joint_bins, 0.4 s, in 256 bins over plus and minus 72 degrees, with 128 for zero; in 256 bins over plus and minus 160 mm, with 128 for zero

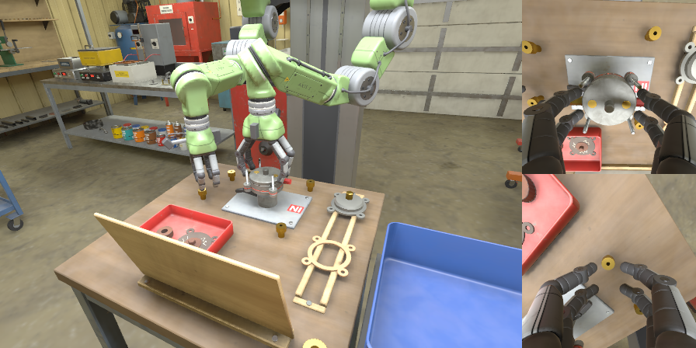R joints -5 -35 83 44 143 112 -80, 438 -165 875, 0 0 -100, -65 -76 0, 32, tips 19 -24 146, 18 24 147, -18 24 146, -18 -24 147. L joints -30 -8 37 85 117 151 58, 412 3 921, 0 0 -100, 0 100 0, 78, tips 19 48 146, 18 -47 146, -18 -47 147, -18 48 147. Torso joints 792. Base. Camera 975 296 1251, -78 -42 -47, -45 89 -5

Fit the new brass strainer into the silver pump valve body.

128 128 128 128 128 128 128 65 128 128 128 128 128 128 128 128 128 128 128 128 134 118 155 118 114 144 101 165 128 128 128 128 128 128 128 128 128 128 128 128 128 128 128 128
